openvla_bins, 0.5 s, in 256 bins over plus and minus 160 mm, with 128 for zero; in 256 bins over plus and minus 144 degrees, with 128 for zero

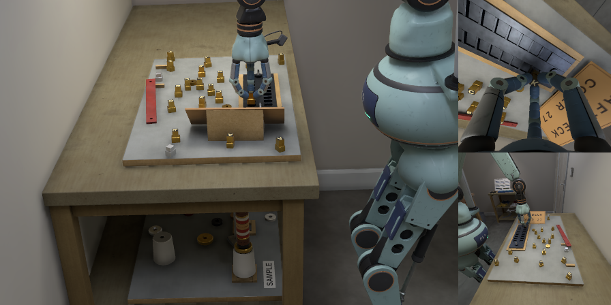R 53 -148 1603, 3 87 49, -2 49 -87, 12, tips 0 -13 146, 13 7 146, -13 7 146. Base. Camera 722, -4 -87 -49

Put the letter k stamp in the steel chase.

128 131 130 128 127 128 0 128 128 128 128 128 128 128 128 128 128 128 128
